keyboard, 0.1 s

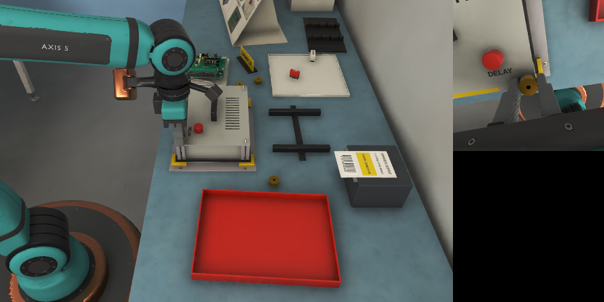R -107 595 648, 0 100 0, 4 0 -100, 23. Camera 671, 0 70 71, 100 0 0

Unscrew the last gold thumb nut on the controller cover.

> e8 z15
